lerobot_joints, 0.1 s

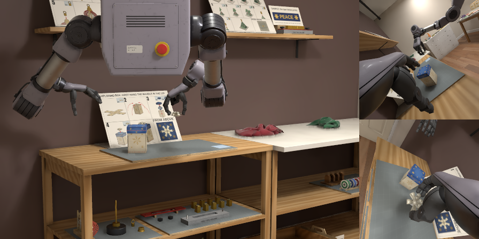R joints 41 6 66 -139 94 99, 609 -122 194, 14 -2 -99, 14 99 -1, 49, tips 15 13 124, 23 78 125, 5 76 125, -12 43 56, -28 40 51. L joints 15 38 85 -85 79 109, 491 268 231, 16 -39 -91, -34 84 -42, 96, tips 15 12 123, 26 -106 124, 5 -106 125, -16 -106 122, -40 -101 104. Torso joints 590. Base. Camera -1770 -32 443, 99 -4 -12, -5 -100 0
{"right_j1.pos": 41.0, "right_j2.pos": 5.9, "right_j3.pos": 65.8, "right_j4.pos": -139.5, "right_j5.pos": 94.1, "right_j6.pos": 99.4, "right_grip.pos": 51, "right_thumb_x.pos": 15.5, "right_thumb_y.pos": 13.2, "right_thumb_z.pos": 124.3, "right_index_x.pos": 23.3, "right_index_y.pos": 78.4, "right_index_z.pos": 125.2, "right_middle_x.pos": 5.0, "right_middle_y.pos": 76.5, "right_middle_z.pos": 124.9, "right_ring_x.pos": -11.7, "right_ring_y.pos": 42.6, "right_ring_z.pos": 55.8, "right_little_x.pos": -27.8, "right_little_y.pos": 40.4, "right_little_z.pos": 50.6, "left_j1.pos": 15.1, "left_j2.pos": 37.8, "left_j3.pos": 84.7, "left_j4.pos": -84.9, "left_j5.pos": 79.1, "left_j6.pos": 108.9, "left_grip.pos": 100, "left_thumb_x.pos": 15.0, "left_thumb_y.pos": 12.0, "left_thumb_z.pos": 122.7, "left_index_x.pos": 26.0, "left_index_y.pos": -105.8, "left_index_z.pos": 124.2, "left_middle_x.pos": 5.0, "left_middle_y.pos": -106.1, "left_middle_z.pos": 125.4, "left_ring_x.pos": -16.1, "left_ring_y.pos": -106.1, "left_ring_z.pos": 122.2, "left_little_x.pos": -39.5, "left_little_y.pos": -101.2, "left_little_z.pos": 103.6, "t1.pos": 590.1, "forward.pos": 0.0, "left.pos": 0.0, "turn_left.pos": 0.0}

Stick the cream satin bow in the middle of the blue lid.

{"right_j1.pos": 42.1, "right_j2.pos": 0.3, "right_j3.pos": 63.1, "right_j4.pos": -143.4, "right_j5.pos": 92.7, "right_j6.pos": 98.4, "right_grip.pos": 36, "right_thumb_x.pos": 15.8, "right_thumb_y.pos": 25.1, "right_thumb_z.pos": 122.6, "right_index_x.pos": 22.4, "right_index_y.pos": 71.4, "right_index_z.pos": 124.4, "right_middle_x.pos": 5.0, "right_middle_y.pos": 70.8, "right_middle_z.pos": 123.5, "right_ring_x.pos": -11.6, "right_ring_y.pos": 42.2, "right_ring_z.pos": 56.2, "right_little_x.pos": -27.5, "right_little_y.pos": 40.0, "right_little_z.pos": 50.8, "left_j1.pos": 15.1, "left_j2.pos": 37.8, "left_j3.pos": 84.6, "left_j4.pos": -84.8, "left_j5.pos": 79.0, "left_j6.pos": 108.9, "left_grip.pos": 100, "left_thumb_x.pos": 14.9, "left_thumb_y.pos": 12.9, "left_thumb_z.pos": 123.0, "left_index_x.pos": 25.8, "left_index_y.pos": -106.9, "left_index_z.pos": 123.9, "left_middle_x.pos": 5.0, "left_middle_y.pos": -106.3, "left_middle_z.pos": 125.4, "left_ring_x.pos": -15.8, "left_ring_y.pos": -106.2, "left_ring_z.pos": 122.3, "left_little_x.pos": -39.6, "left_little_y.pos": -102.4, "left_little_z.pos": 102.5, "t1.pos": 590.1, "forward.pos": 0.0, "left.pos": 0.0, "turn_left.pos": 0.0}
